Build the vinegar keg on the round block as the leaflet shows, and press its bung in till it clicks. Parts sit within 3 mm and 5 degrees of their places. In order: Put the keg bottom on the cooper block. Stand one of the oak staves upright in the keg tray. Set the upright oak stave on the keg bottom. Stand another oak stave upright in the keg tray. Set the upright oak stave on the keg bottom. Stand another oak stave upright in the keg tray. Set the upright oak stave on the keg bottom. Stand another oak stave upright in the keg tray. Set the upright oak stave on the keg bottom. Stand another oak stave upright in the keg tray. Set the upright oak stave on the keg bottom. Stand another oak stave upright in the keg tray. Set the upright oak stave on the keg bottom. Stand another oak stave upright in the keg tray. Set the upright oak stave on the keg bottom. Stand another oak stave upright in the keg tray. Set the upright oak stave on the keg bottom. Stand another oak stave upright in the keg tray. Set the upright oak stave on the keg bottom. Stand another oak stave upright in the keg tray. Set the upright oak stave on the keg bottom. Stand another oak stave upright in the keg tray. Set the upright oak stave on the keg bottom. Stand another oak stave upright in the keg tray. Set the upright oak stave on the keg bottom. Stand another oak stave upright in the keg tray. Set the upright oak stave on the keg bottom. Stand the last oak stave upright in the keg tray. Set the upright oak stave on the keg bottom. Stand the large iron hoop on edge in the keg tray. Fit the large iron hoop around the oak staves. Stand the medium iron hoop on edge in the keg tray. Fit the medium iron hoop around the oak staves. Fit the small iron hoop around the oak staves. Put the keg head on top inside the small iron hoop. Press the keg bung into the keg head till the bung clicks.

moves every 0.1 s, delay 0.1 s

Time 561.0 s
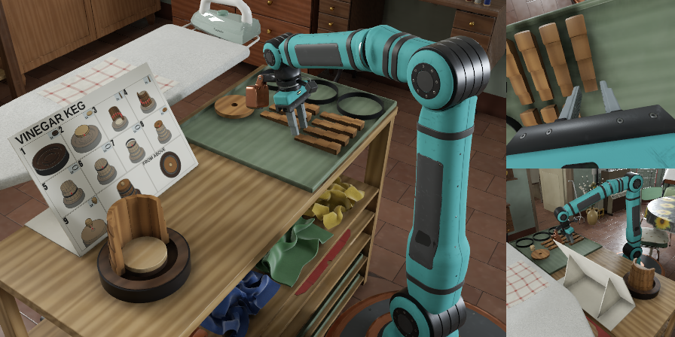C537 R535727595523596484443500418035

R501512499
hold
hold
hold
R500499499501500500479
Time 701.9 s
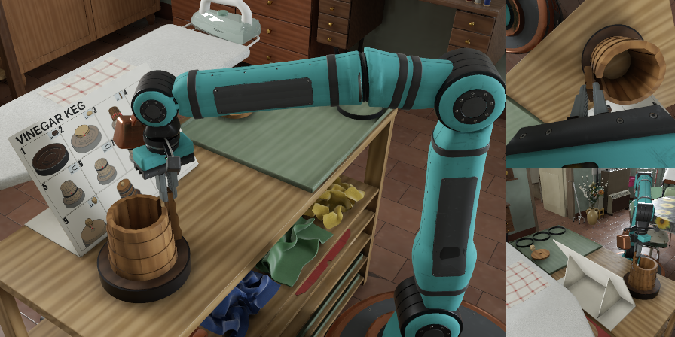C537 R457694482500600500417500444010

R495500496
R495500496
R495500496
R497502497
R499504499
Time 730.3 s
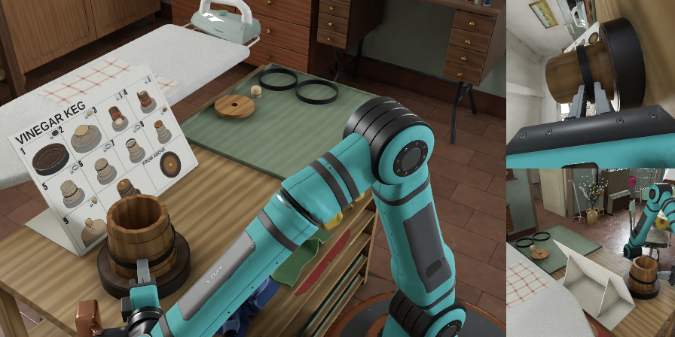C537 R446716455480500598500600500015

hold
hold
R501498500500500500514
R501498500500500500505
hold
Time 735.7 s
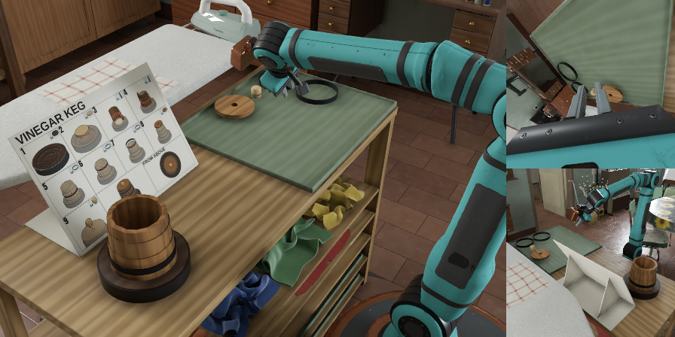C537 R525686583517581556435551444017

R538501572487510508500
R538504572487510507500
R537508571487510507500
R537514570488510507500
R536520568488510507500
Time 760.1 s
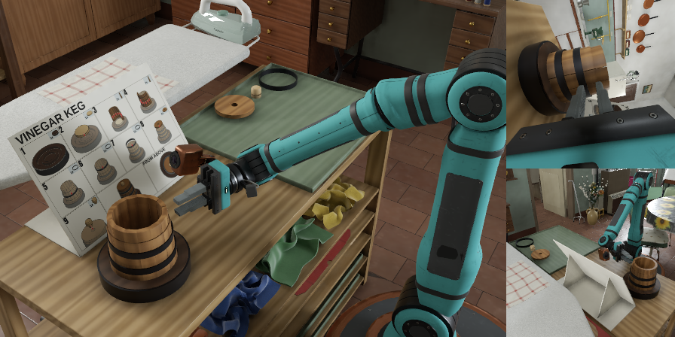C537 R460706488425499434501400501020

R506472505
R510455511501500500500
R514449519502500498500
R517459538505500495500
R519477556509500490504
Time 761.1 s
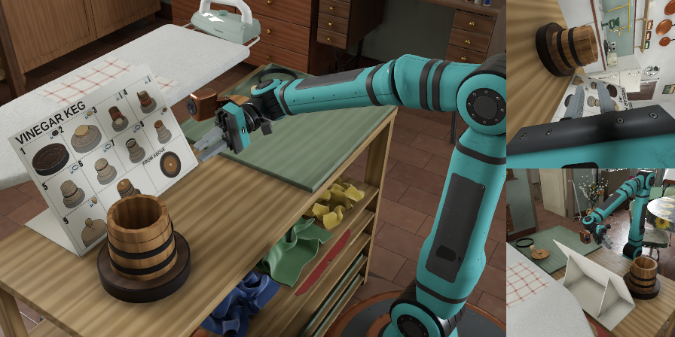C537 R471692521427525436482403484024

R521520583515500484500
R521519583515500484503
R521519583515500484500
R522519583515500484494
R522519583515500484500
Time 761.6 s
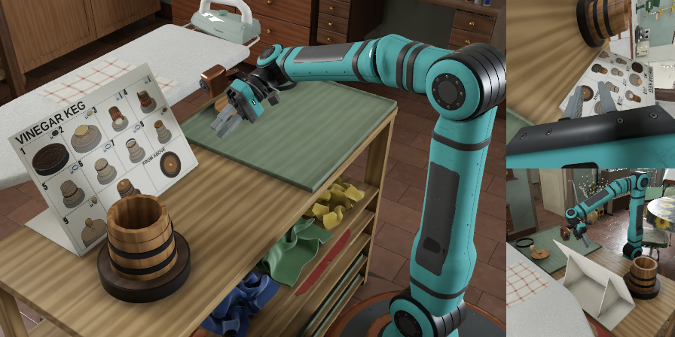C537 R479700554436552443461415466027

R522519584515500484500
R522519584515500483500
R522519584515500483500
R522518584515500483500
R522518584515500484500
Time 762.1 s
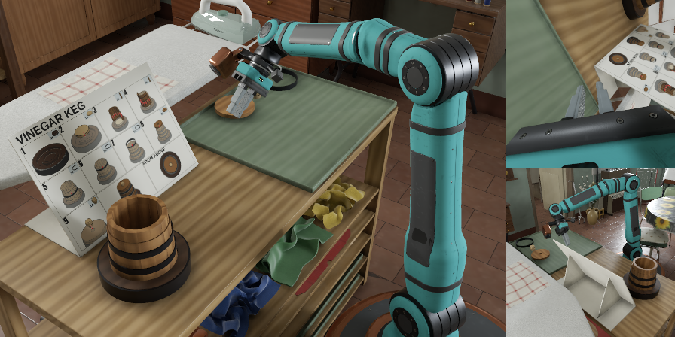C537 R489708588450575456444434451021

R522517584515499484500
R522517584515499484500
R522517584515500484500
R522517584515500484500
R522516584516500484500
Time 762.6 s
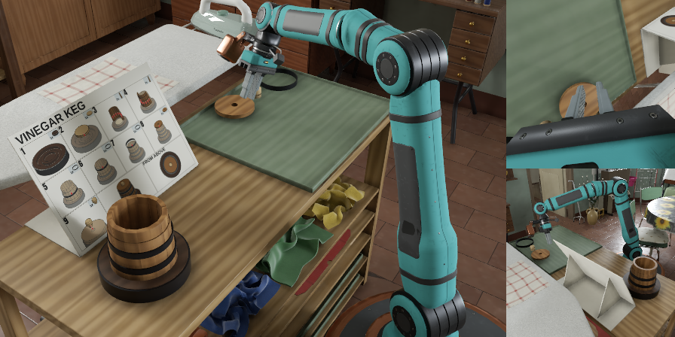C537 R498715623469591472432459440021

R522516584516500483500
R522516583515500483500
R521515579514500485500
R518513571513499486500
R514509554510499489500
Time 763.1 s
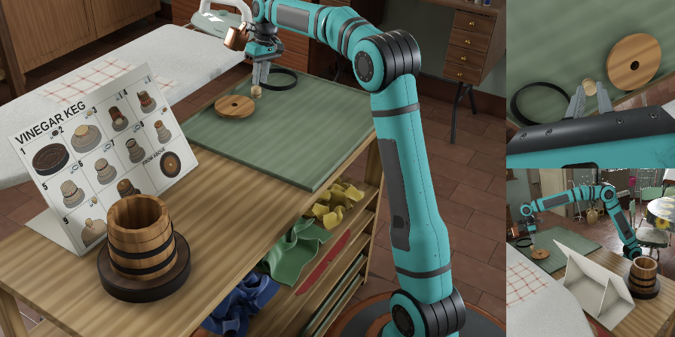C537 R508721657490599491425487435021

R509506538508499492500
R506503523
R503502513503500497500
hold
R500500502501500499500
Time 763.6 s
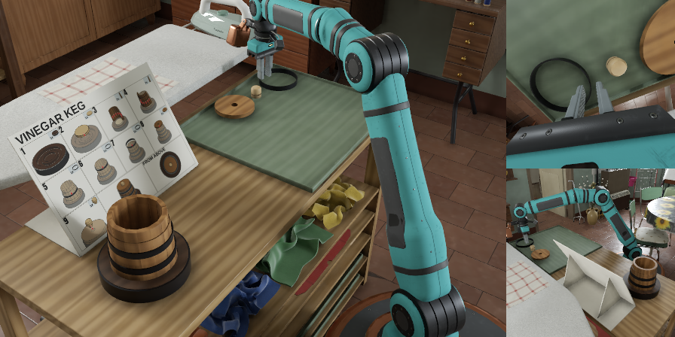C537 R511724670499600499425499434021

hold
R500499499
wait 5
R500497498
hold
hold
R500498498
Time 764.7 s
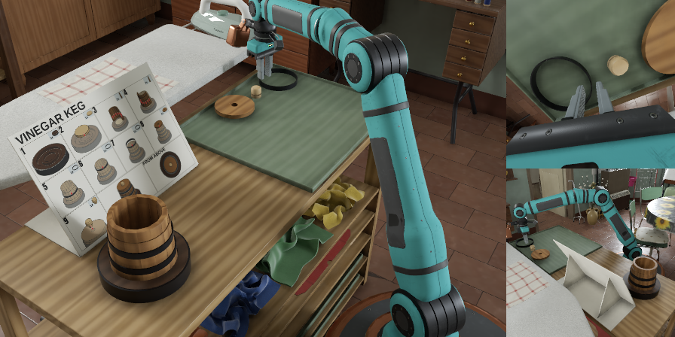C537 R511724670500600500425500434021

hold
hold
R499507499500500500495
R499516499
R499522500
R500521499
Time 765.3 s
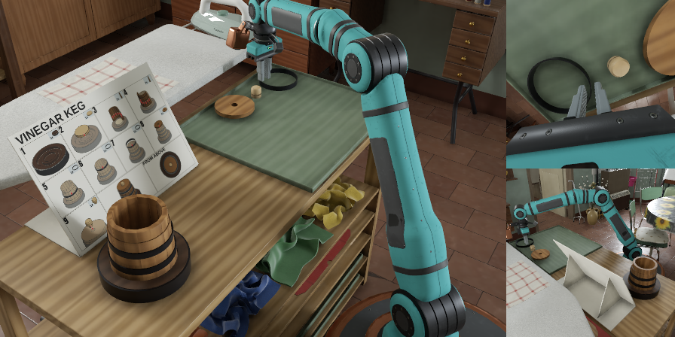C537 R511727670500600500425500434016

R500513499
hold
hold
R500499499
R501499499501500500483
hold
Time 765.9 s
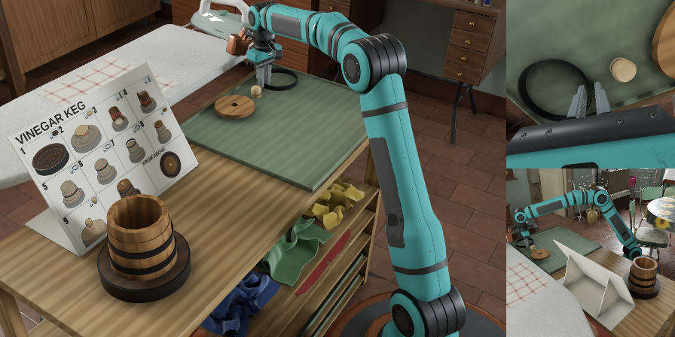C537 R511732670500600500425500434016

hold
R500498498500500500500
hold
hold
hold
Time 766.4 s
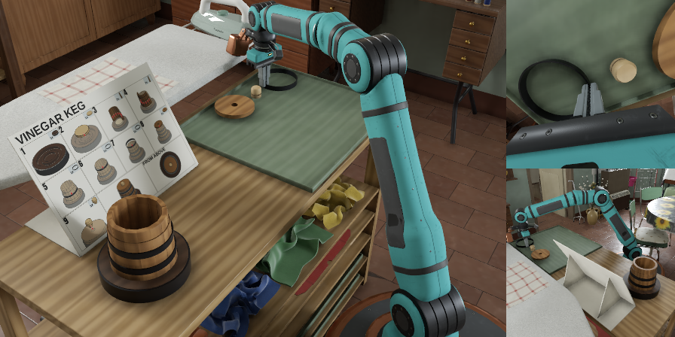C537 R511732670500600500425500434003

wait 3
R500486499
R500473497
R496461488500503500500
R491457475500506500500
R483464458500510500500
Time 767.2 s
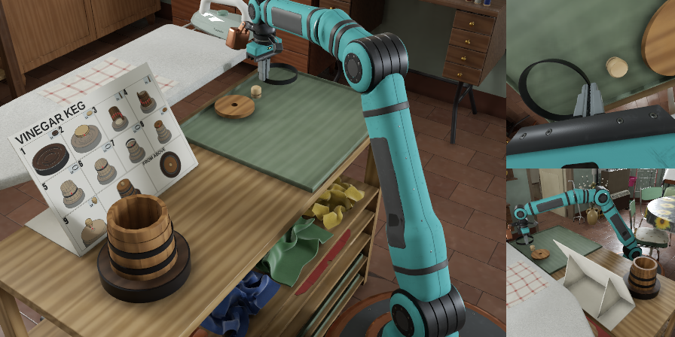C537 R510724669500600500424500435003

R478473445500512500500
R475482437500514500500
R474485434500515500500
R473486433500516500500
R473486433500516500500
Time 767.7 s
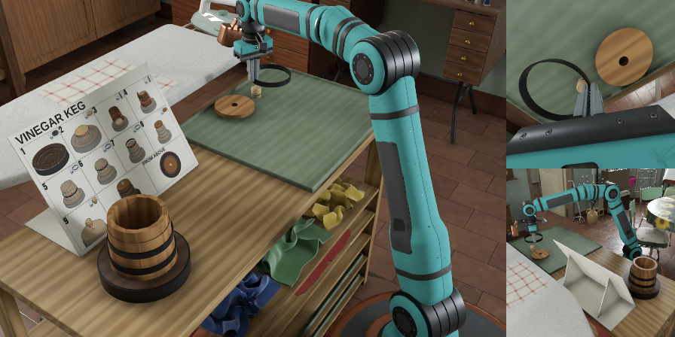C537 R501715647500600500413500450003

R473486433500516500500
R474486433500516500500
R474486433500516500500
R473486433500515500500
R473486433500515500500
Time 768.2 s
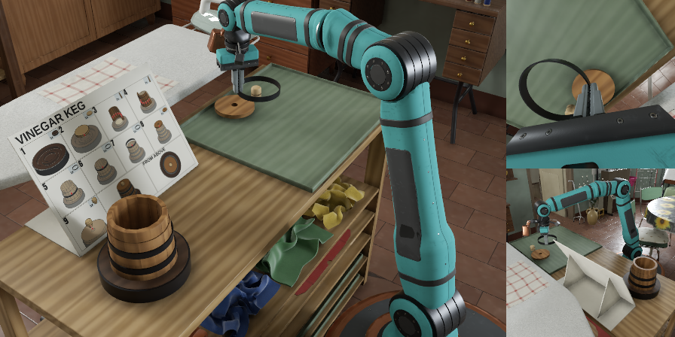C537 R490710620500600500404500471003

R473485433500515500500
R474486433500516500500
R473486433499516500500
R473486433499516500500
R473486433499515500500
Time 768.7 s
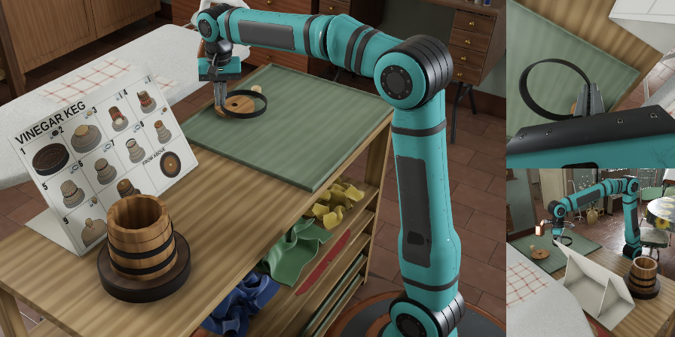C537 R478705593500600501400500493003

R474486433500515500500
R474486433500515500500
R474486433500516500500
R474486434499516500500
R474487434499516500500
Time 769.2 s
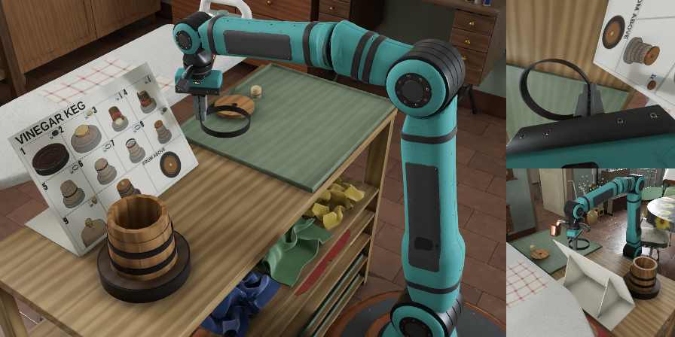C537 R467700566500600501401500515003

R473487434499515500500
R473486433499515500500
R474486433499515500500
R474486434499516500500
R474486434499516500500
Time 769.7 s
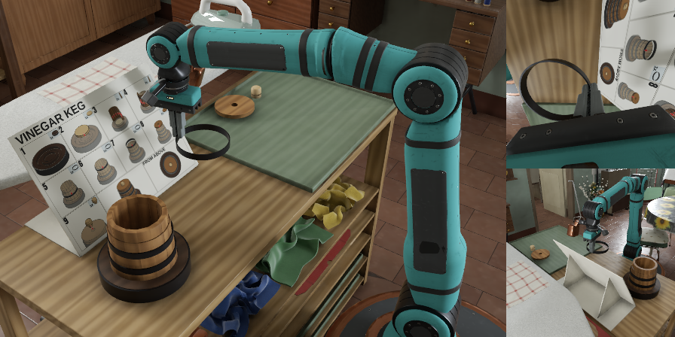C537 R456695540500600501407500537003

R473486434499515500500
R474486434499515500500
R474486434500515500500
R474486434500516500500
R474486434499516500500
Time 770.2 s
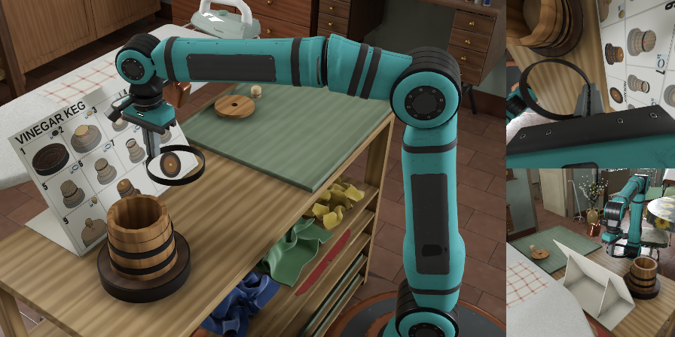C537 R443690510500600501419499558003

R474487435499515500500
R475490438499514500500
R477494444499513500500
R484503459499510500500
R490511476
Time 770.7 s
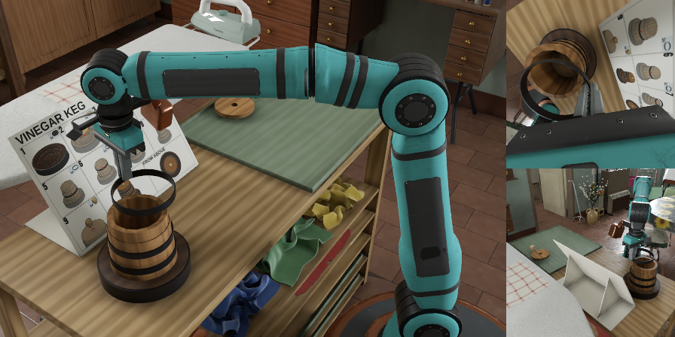C537 R434686488500600501431500572003

R496513489
R499509496
R501504498
hold
R501499500
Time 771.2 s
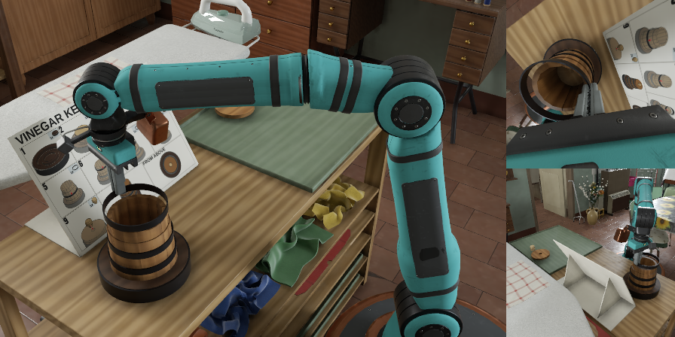C537 R432691483500600500433500575003

hold
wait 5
R503498501
hold
hold
R502498501
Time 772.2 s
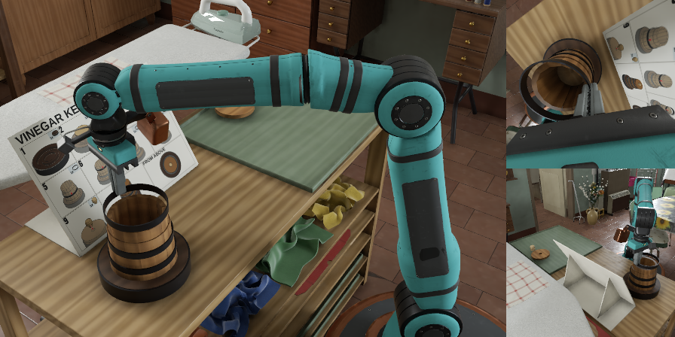C537 R432691484500600500433500575003

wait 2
R501499500
R501502501499500500500
R502504501498500499500
R502505502
R502505501
R501506501
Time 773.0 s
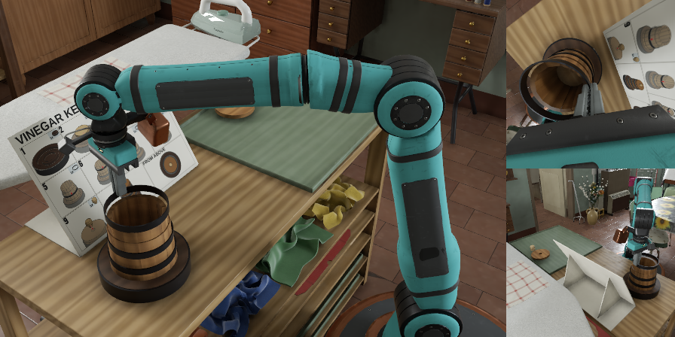C537 R432692484501600499433501575003

R501506500
R502505500
R502503500
hold
hold
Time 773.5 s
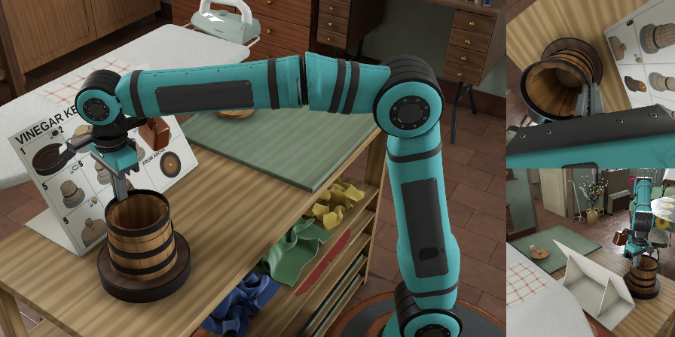C537 R432695484501600499433502575003

hold
R501498500500500500514
R501498500500500500509
hold
hold
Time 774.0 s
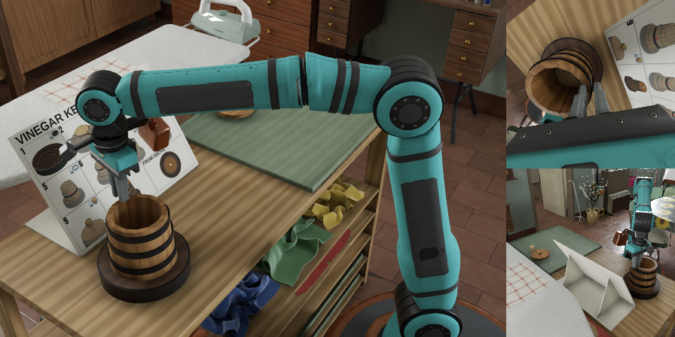C537 R432695484501600499433502575012

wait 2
R501486500
R502473502
R506464510500501501500
R511465522
R518480541500503500500
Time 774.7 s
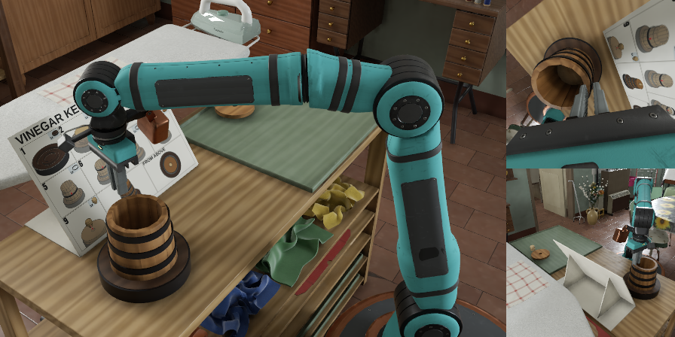C537 R432689485501600499434502575012

R524498558500503500540
R528512570500504500540
R531518574501504500540
R532518576501504500540
R532519576501504500540
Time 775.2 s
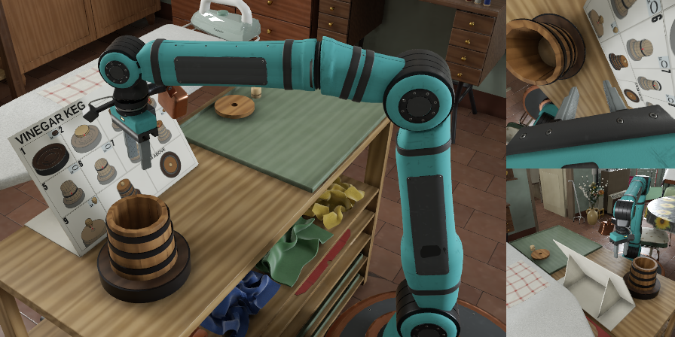C537 R441688507501600498437502578053

R531520576501504500536
R531520576501504500500
R532519576501505500500
R532519577501505500500
R532519577501504500500
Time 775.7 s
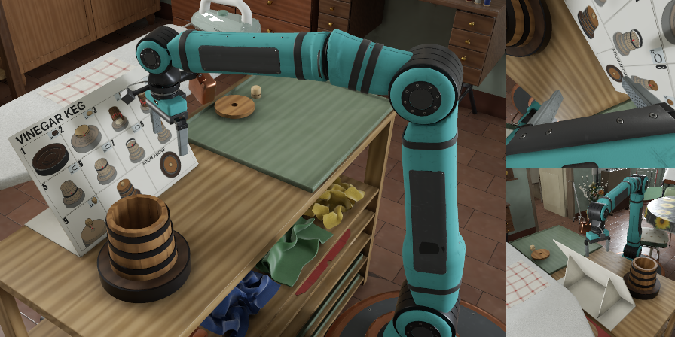C537 R454696537500600498441502581110

R532519577501504500500
R532520576501504500500
R532520576501504500500
R531520576502504500500
R531520577502505500500
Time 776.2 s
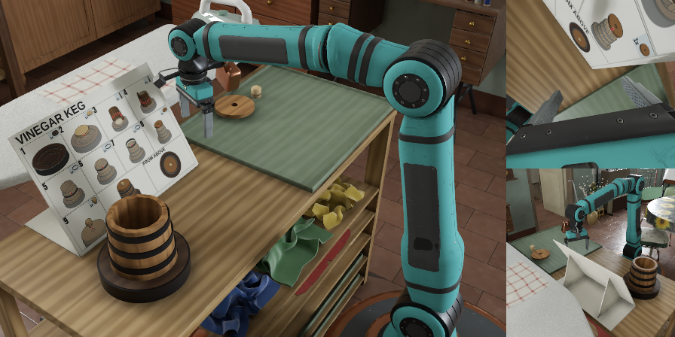C537 R466704568500600498446501584110

R531520576501505500500
R531520576501504500500
R531520576501504500500
R531520576501504499500
R531520576501504499500
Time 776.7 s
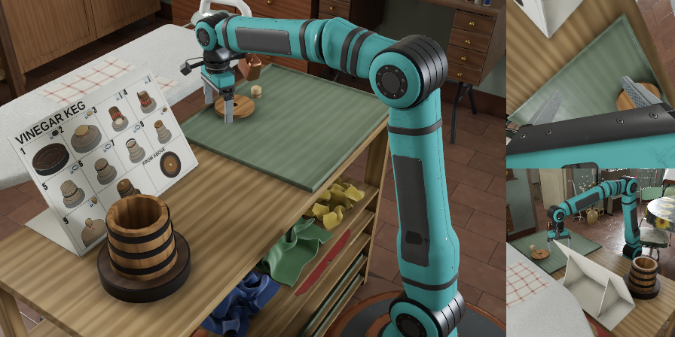C537 R479713599500600499451501587110

R530520576501504500500
R528518571501504500500
R526516563501504500500
R520513548
R514509534501502500500
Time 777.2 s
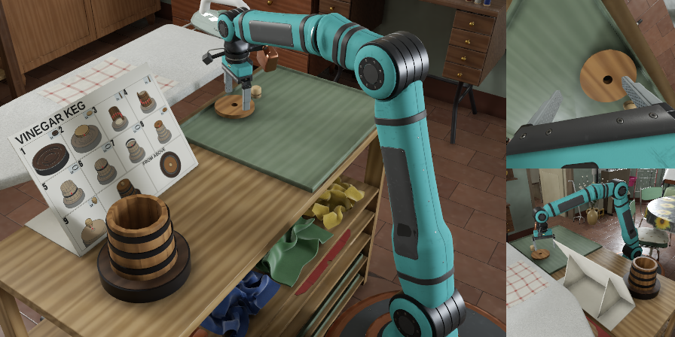C537 R491721628500600499456501590110

R508505520
R505502512501501500500
hold
hold
hold
